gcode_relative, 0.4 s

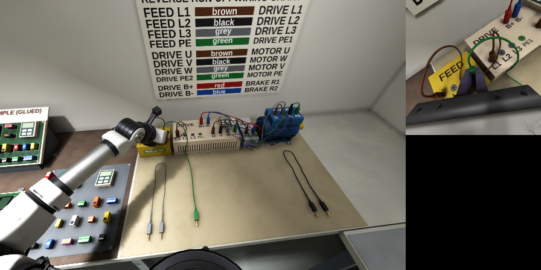R 803 101 99, 66 -28 -70, -41 -91 -1, 11. Base. Head -6 43. Camera 252 -8 608, 72 -7 -69, -10 -100 0

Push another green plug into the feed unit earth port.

G91 G1 X2.0 Y-0.4 Z-15.8 A0.2 B0.5 C0.1 S0.3
